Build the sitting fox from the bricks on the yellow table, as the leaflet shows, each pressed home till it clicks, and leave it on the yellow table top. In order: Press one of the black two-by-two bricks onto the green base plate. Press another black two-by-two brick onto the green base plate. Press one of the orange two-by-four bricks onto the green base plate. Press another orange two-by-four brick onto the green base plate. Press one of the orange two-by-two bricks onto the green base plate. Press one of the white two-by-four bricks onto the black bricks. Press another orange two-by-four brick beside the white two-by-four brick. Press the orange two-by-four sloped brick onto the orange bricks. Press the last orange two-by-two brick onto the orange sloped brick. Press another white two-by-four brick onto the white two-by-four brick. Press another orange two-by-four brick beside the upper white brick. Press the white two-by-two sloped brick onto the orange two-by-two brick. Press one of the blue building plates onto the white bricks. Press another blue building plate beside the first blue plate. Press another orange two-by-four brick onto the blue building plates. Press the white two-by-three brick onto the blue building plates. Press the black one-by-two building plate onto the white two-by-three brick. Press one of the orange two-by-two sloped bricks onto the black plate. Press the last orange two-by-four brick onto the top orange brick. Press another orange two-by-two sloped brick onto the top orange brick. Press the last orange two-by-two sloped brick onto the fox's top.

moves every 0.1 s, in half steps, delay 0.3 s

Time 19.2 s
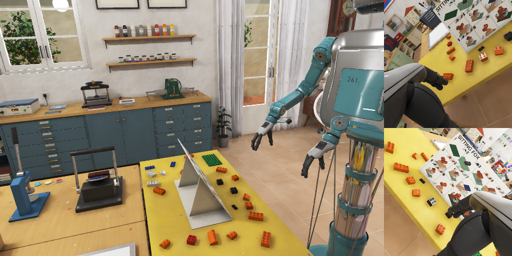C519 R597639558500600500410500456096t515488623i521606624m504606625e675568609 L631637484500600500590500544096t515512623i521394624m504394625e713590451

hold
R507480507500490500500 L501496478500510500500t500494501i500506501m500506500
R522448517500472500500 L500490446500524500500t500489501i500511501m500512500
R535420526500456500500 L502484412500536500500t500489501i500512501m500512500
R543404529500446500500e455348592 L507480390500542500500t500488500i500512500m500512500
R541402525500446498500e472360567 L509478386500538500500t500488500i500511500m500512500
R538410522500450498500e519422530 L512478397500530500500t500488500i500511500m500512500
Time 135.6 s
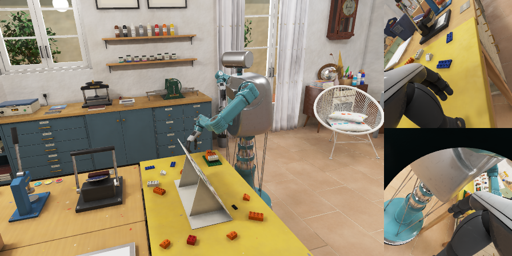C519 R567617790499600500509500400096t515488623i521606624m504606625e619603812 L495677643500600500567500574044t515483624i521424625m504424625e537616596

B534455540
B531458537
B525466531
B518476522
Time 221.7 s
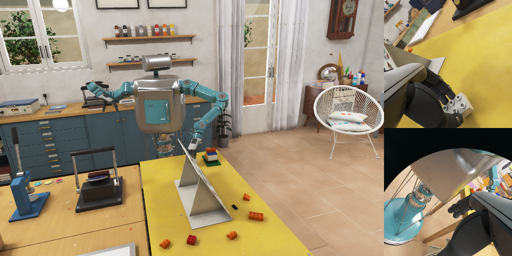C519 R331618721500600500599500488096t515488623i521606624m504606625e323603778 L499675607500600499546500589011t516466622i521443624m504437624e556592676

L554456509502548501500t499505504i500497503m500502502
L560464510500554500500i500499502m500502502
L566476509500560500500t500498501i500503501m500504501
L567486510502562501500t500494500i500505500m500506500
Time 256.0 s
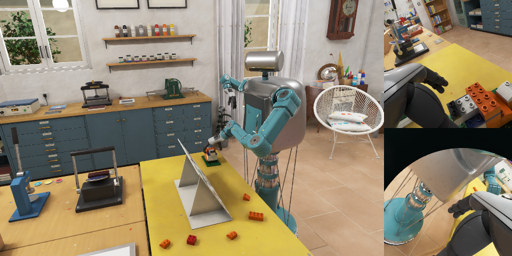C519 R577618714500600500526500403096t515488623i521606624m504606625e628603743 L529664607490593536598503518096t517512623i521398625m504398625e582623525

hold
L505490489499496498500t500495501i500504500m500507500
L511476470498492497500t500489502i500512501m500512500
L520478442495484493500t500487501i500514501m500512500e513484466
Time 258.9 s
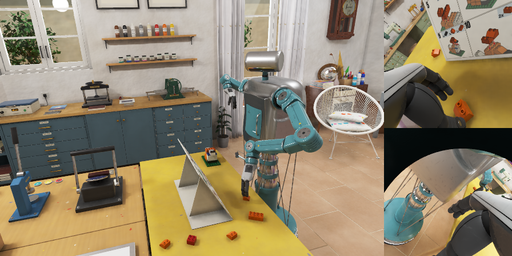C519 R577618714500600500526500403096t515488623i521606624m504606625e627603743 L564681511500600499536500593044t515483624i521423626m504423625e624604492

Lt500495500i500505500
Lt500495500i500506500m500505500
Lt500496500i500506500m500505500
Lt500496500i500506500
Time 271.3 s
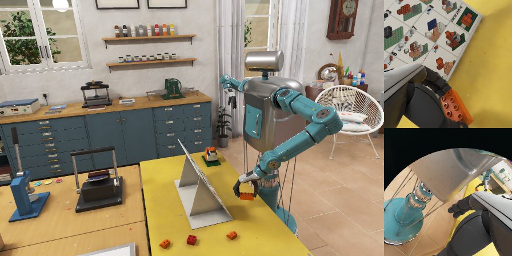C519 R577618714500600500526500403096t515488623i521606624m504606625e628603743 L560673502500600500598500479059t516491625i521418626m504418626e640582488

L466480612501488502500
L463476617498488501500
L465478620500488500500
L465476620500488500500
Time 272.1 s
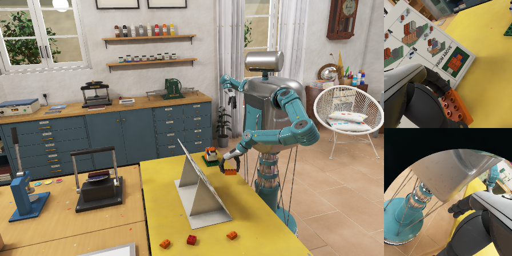C519 R577618714500600500526500403096t515488623i521606624m504606625e627603743 L547664549500600500600500495059t516491625i521418626m504418626e614596491

L465476620500488500500e383544590
L468476621500488500500e389538603
L468478621500488500500e400532615
L466478622498488501500e412524621
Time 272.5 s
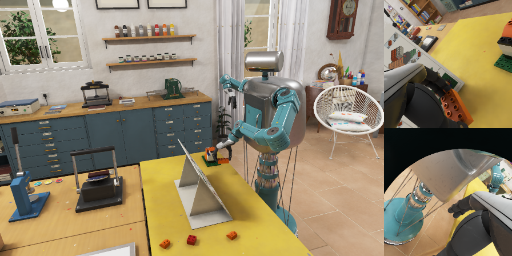C519 R577618714500600500526500403096t515488623i521606624m504606625e627603743 L540660574500600500600500504059t516491625i521418626m504418626e588607506

L466478622498490501500e425514629
L467484623501490502500e439508629
L468490621501488502500e453504628
L474500599501490502500
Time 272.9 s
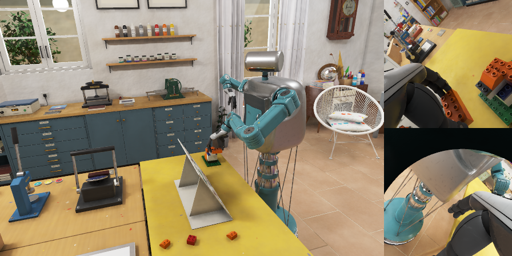C519 R577618714500600500526500403096t515488623i521606624m504606625e627603743 L533655600500600499599500513059t516491625i521418626m504418626e569612531

L482508569500494500500
L491510536
L498506514501500502500
hold
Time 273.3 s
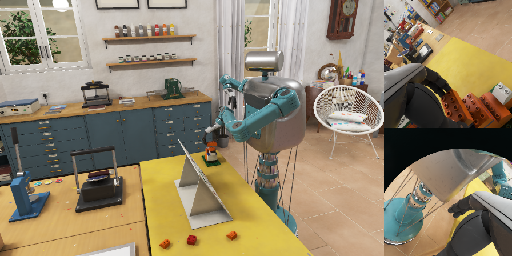C519 R577618714500600500526500403096t515488623i521606624m504606625e627603743 L527655620501600500598499520059t516491625i521418626m504418626e562613553

hold
hold
L499506498500502500500
L499512498497502500500
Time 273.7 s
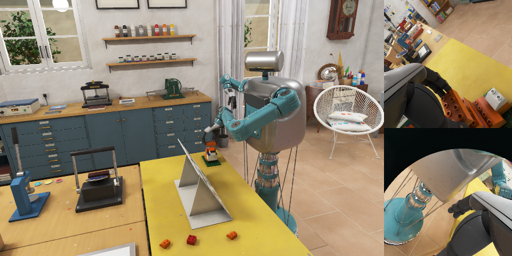C519 R577618714500600500526500403096t515488623i521606624m504606625e627603743 L527656622500600500598500520059t516491625i521418626m504418626e562613555

L499516498497502500500
L500518500
L500520500
L502518499
L500512497
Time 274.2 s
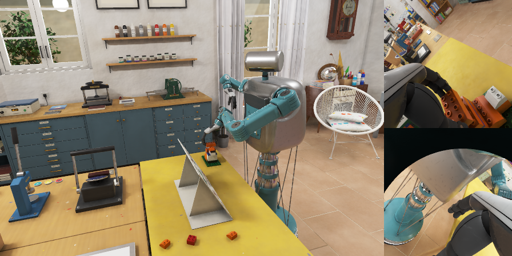C519 R577618714500600500526500403096t515488623i521606624m504606625e627603743 L526658622500600499598500519059t516491625i521418626m504418626e563614555

L499508498
L499506498
L500504500t499484499m501506499
L500504500
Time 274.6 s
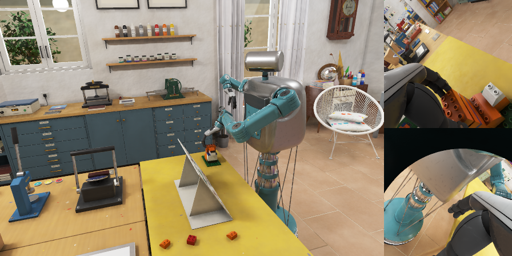C519 R577618714500600500526500403096t515488623i521606624m504606625e627603743 L527661621500600499598500519059t516491625i521418626m504418626e564615554

hold
hold
L500506500t500481498i500511499m500507499
L500510500t501471495i499517497m500511498
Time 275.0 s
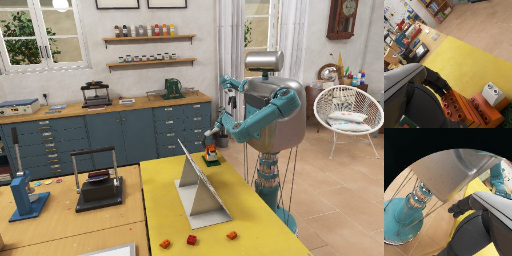C519 R577618714500600500526500403096t515488623i521606624m504606625e627603743 L526662621500600499598500519059t515491625i521418626m504418626e564616554

L500516500t501469495i499518497
L500522500t501468495i500519497m501512498
L500528497
L500534497
hold
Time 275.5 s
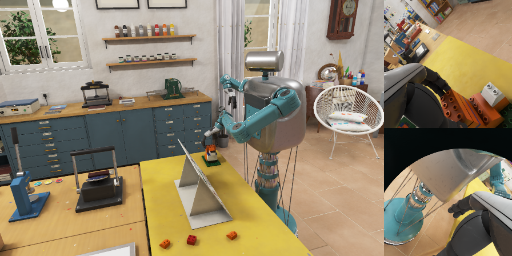C519 R577618714499600500526500403096t515488623i521606624m504606625e627603743 L526662622500600499598501519057t515491624i520419625m504418625e564616555

hold
hold
L502512499e497498500
L502502499t502476497i500514499m500508499e494492499
L502500499t500492500i500505500m500503500
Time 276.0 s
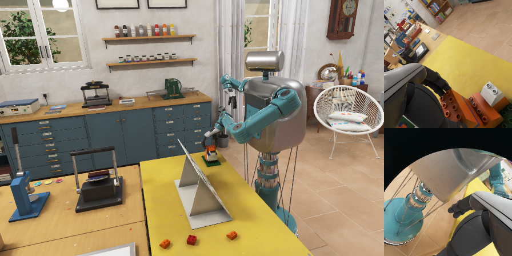C519 R577618714499600500526500403096t515488623i521606624m504606625e628603743 L526663622499600499598501519057t515491624i521419625m504419625e565617555

Lt500501500i499500500m500500499
Lt499501500i500499500m500499500
L500502500t500502500i500499500m500499500
Lt500502500i500498500m500498500
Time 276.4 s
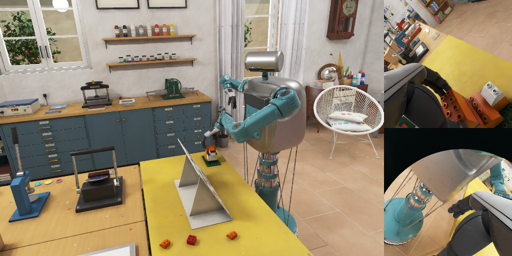C519 R577618714500600500526500403096t515488623i521606624m504606625e627603743 L526663621500600499598500519059t515492625i521418625m504418626e564615554

Lt500505500i500493500m500494500
Lt500504500
Lt500501500i500496500
hold
L500496497t500498500i500503500m500503500
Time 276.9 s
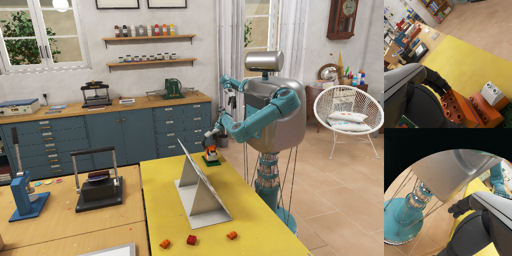C519 R577618714500600500526500403096t515488623i521606624m504606625e627603743 L526663621500600499598500519069t515497625i521413625m504413625e564615554

L502476489500496500500t500493500i500508500m500509500
L505458472500492500500t500488500i500512500m500512500
L516466435500482500500t500489500i500510500m500505500
L525488399500470500500t500496500i500505500m500505500
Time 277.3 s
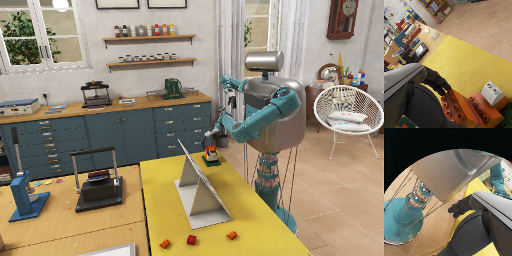C519 R577618714500600500526500403096t515488623i521606624m504606625e627603743 L527661621500600499598500520066t515495625i521414625m504414625e564615554

L530502379500464500500t500497500i500502500e532510414
L529508374500464500500t500501500m500501500e537506410
L529510374500464500500t500495499i500504499m500501499e545504412
L529512374499466498500t500498500i500501500m499500500e554504413
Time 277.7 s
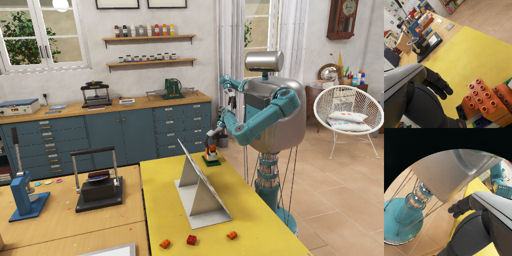C519 R577618714500600500526500403096t515488623i521606624m504606625e627603743 L532657599500600500592500540047t515486625i521423625m504423625e567616540

L529510374497468500500t500497500i500502500m500502500e559498414
L526512374497468500500t500500501i500498500m500500501e563492416
L524512375500468500500t500499500e570484419
L524512375500470500500t500501500m500499500e575478423
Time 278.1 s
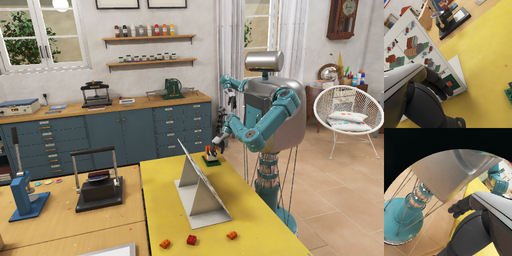C519 R577618714500600500526500403096t515488623i521606624m504606625e627603743 L538659573500600499579501561043t515483624i521425625m504424625e578616521

L523512373500472500500t500500499e577472429
L522512375500472500500e579468435
L522512375500474500500e580464444
L519512374499476498500e577460450
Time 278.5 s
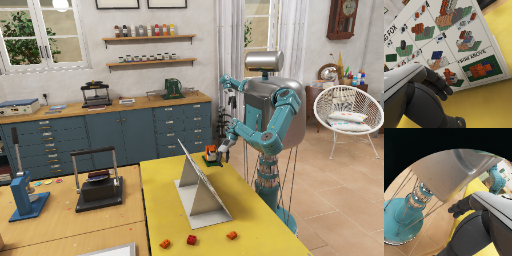C519 R577618714500600500526500403096t515488623i521606624m504606625e627603743 L542662550500600500566500575045t515483624i521423625m504423625e594612505

L518512372499478498500e573458458
L516514374500482500500e569458466
L513514373498484501500e564458472
L512514374498486501500t500500501
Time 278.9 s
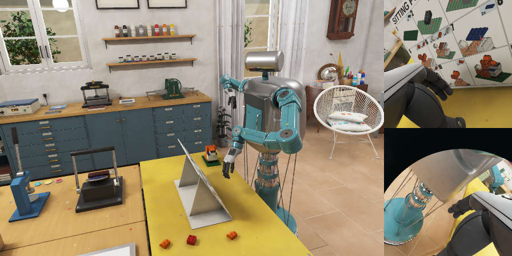C519 R577618714500600500526500403096t515488623i521606624m504606625e627603743 L546664523501600500552500586045t515483624i521423625m504423625e610603494

L507516375500490500500
L503518373
L498518372
L494518374500506503500
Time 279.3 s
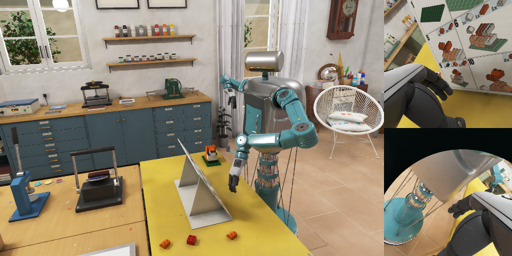C519 R577618714500600500526500403096t515488623i521606624m504606625e627603743 L549667497501600500543500590045t515483625i521423625m504423625e622596489

L486522376500516503500
L476524380500528500500
L464526393502542499500
L454528410500552500500e451514507
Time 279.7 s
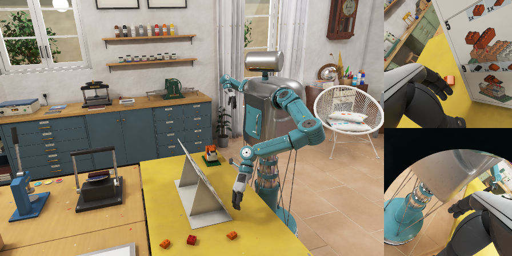C519 R577618714500600500526500403096t515488623i521606624m504606625e627603743 L548671470500600500547500588045t515483625i521423625m504423625e626593489

L457522435500548503500e447512508
L463512458498540504500
L477506482498524501500
L489502495
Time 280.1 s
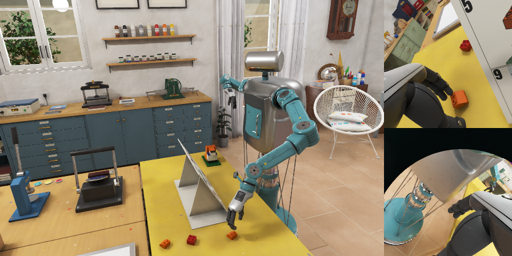C519 R577618714500600500526500403096t515488623i521606624m504606625e627603743 L540677450501600501572499569045t515483625i521423625m504423625e618596490

hold
hold
L497518500498500501500
L496534498
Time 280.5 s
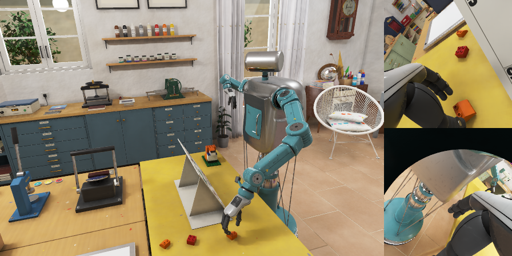C519 R577618714500600500526500403096t515488623i521606624m504606625e627603743 L537677448501600500579499561045t515483625i521423625m504423625e614597491

L497540500
L499534498501500502500t500496500i500502501m500503500
L500520500t500494500i500504501m500505500
Li500505500m500505500
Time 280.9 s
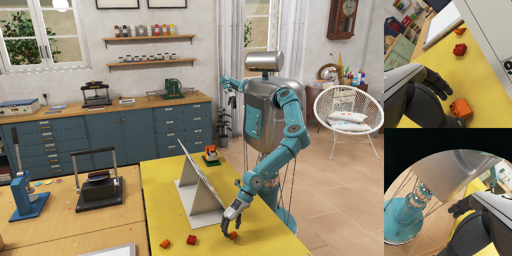C519 R577618714500600500526500403096t515488623i521606624m504606625e627603743 L536683447500600500579500561045t515483625i521423625m504423625e612600492

L500500500t500495500i500506500m500505500
Lt500495500i500506500m500505500
Lt500495500i500506500m500505500
Lt500497500i500507500m500505500
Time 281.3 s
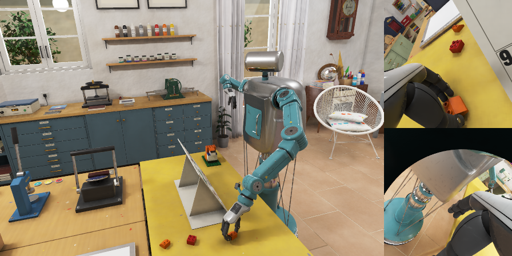C519 R577618714500600500526500403096t515488623i521606624m504606625e627603743 L536685448499600500579500561033t515477625i521429626m504429625e611602493

Lt500495499i500503499m500501500
Lt501489497i500506498m500502499
Lt501483495i500508497m500503498
L503496500500502500500i500510497m500504498
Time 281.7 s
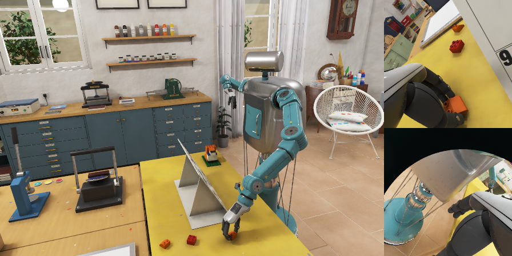C519 R577618714500600500526500403096t515488623i521606624m504606625e627603743 L536685448499600500579500561028t515476625i521433626m504432626e611602493

L511472505500506500500t501484496i500511497m500506498
L524448513500514500500t501485496
L557448536500534500500
L588462563500554500500
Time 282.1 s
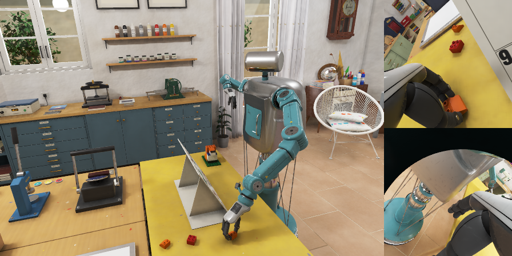C519 R577618714500600500526500403096t515488623i521606624m504606625e627603743 L537683448500600500580500560027t515474624i521432625m504432625e613600492

L594470588500564500500
L579470606502566499500
L559472618502564499500
L542474625502562499500
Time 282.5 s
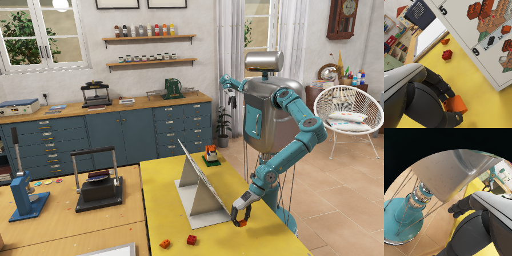C519 R577618714500600500526500403096t515488623i521606624m504606625e627603743 L552674459499600499595501530026t515474624i522432625m504432625e633589488

L525476632502558499500
L512478636502554499500
L501480636502550499500
L494480637503548498500
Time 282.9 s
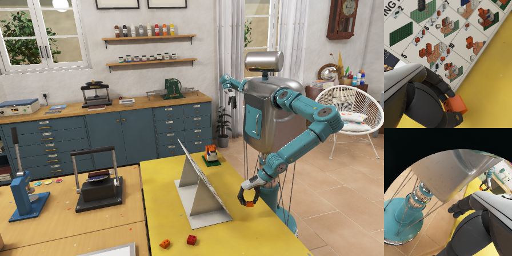C519 R577618714500600500526500403096t515488623i521606624m504606625e627603743 L562668488500600498598500483026t515474624i522432625m504432625e643580488

L484482636504544499500
L477482634503542500500
L473482632500538500500
L470484631500536500500e436544499
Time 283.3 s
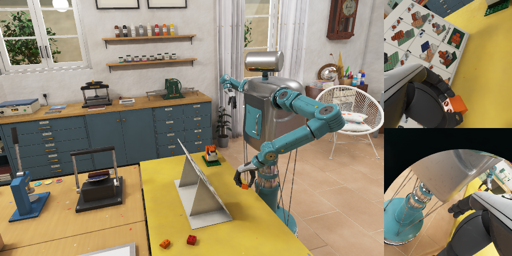C519 R577618714500600500526500403096t515488623i521606624m504606625e627603743 L561664513500600499589500454026t515474624i522432625m504432625e642581488

L466486629502534499500e419546503
L462486627502534499500
L461486628500532500500
L458486628501530502500
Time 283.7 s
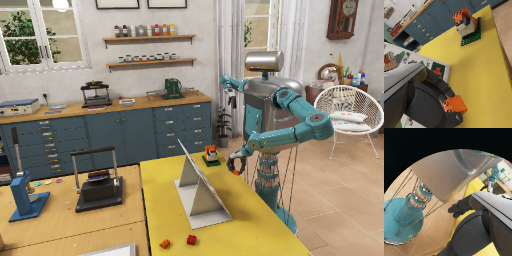C519 R577618714500600500526500403096t515488623i521606624m504606625e627603743 L554661540500600499574500433026t515474624i522432625m504432625e629590488

L455486627501530502500
L451486625500528500500e380538555
L451486625500528500500e379528568
L451488625500528500500t502485496i499511497e386522578
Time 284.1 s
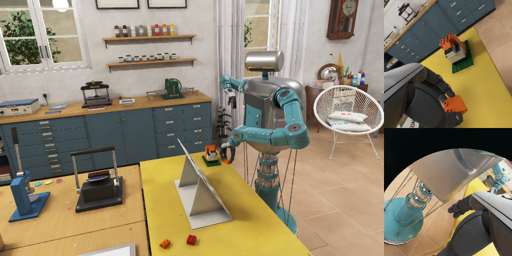C519 R577618714500600500526500403096t515488623i521606624m504606625e627603743 L546658567500600500556500417026t515474624i522432625m504432625e606601494

L450488623501526502500e394518589
L447488623501526502500e402510596
L447488623501524502500
L448490617502524499500
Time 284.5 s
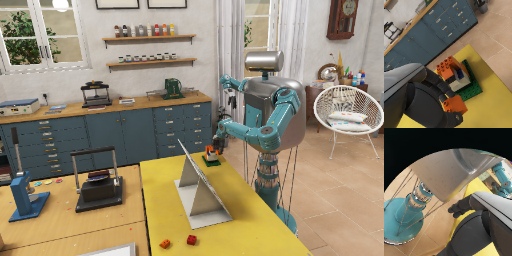C519 R577618714500600500526500403096t515488623i521606624m504606625e627603743 L534655596500600499537499407026t516474624i521432625m504432625e582606511

L458500593500518500500
L470510565501512502500
L486510532501506502500
L495504511
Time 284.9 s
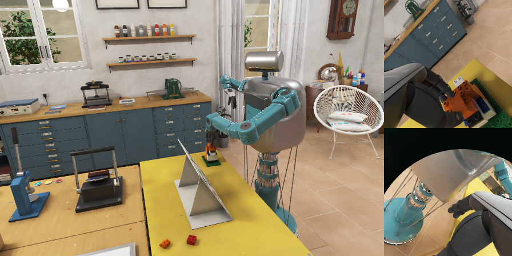C519 R577618714500600500526500403096t515488623i521606624m504606625e627603743 L525654616501600499523499403026t516474624i521432625m504432625e566607533

hold
hold
L500504497502502503500
L501508494504504502500
L502508496
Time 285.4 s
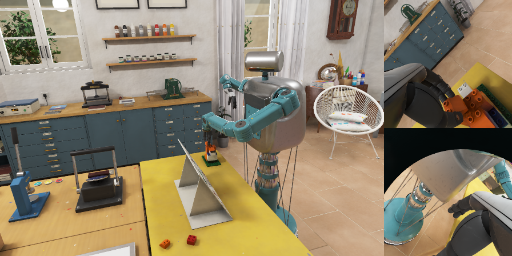C519 R577618714500600500526500403096t515488623i521606624m504606625e627603743 L523656621500600500521499402026t516474624i521432625m504432625e564607537

L500508500
L498508501
L500506500
hold
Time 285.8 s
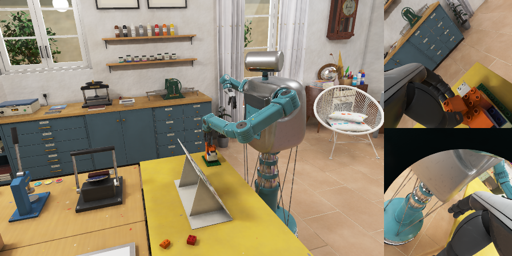C519 R577618714500600500526500403096t515488623i521606624m504606625e627603743 L523657620499600501519501402026t516474624i521432625m504432625e565608536

hold
L500506500t502482495i499513497m500507498
L502510499t502473491i499518494m501509496
L502512499t503472490i499519494m501510496
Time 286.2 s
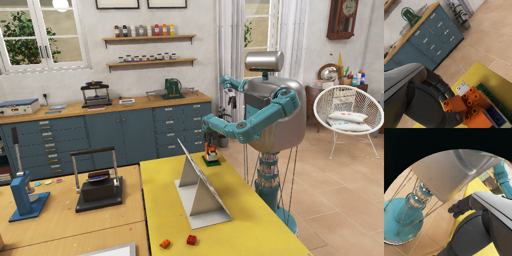C519 R577618714500600500526500403096t515488623i521606624m504606625e627603743 L523658620499600501519501402026t516474624i521432625m504432625e565609536

L502516499500500500500
L502520499m500509497
L502522499
L502520499
hold
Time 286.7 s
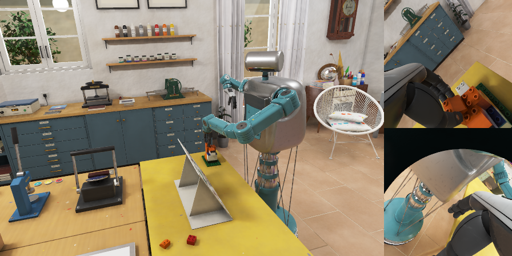C519 R577618714500600500526500403096t515488623i521606624m504606625e627603743 L523659620499600502519502402025t516473624i520433625m505433625e565609537

hold
L502508499
L502500499t502479494i500514496m500506498
L502498499t500493498i500505499m500502499
Lt500501500i500499500m500499500
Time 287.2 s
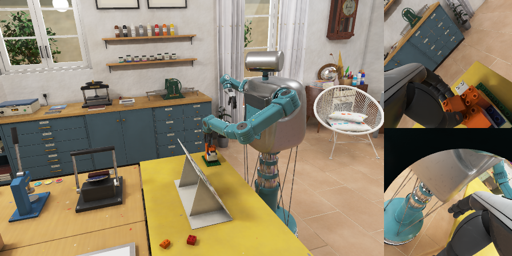C519 R577618714500600500526500403096t515488623i521606624m504606625e627603743 L523659620498600502519502402025t516473624i520433625m504433625e565610537

Lt500501500m500499500
Lt500501500i500499500m500499500
Lt500502500i500498500m500498500
Lt500504500i500496500m500496500
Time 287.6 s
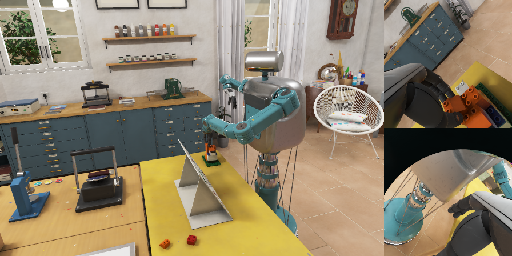C519 R577618714500600500526500403096t515488623i521606624m504606625e627603743 L523658620499600501519502402029t515475624i521431625m504431625e565609536

Lm500497500
hold
hold
L499496498t500502500i500498500m500498500
L501472492t500503500i500497500m500496500
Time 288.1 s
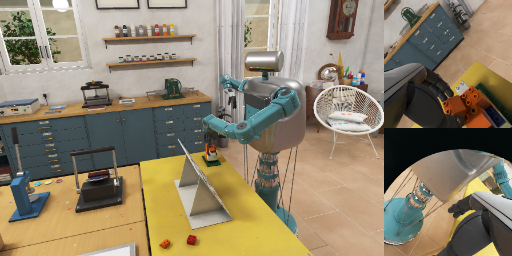C519 R577618714500600500526500403096t515488623i521606624m504606625e627603743 L523658620499600502519502402037t515479624i521427625m504427625e565609536

L507450478t500503500
L523456442e518474438
L537474403e541480410
L545486383e561486399
L547488379499502498500
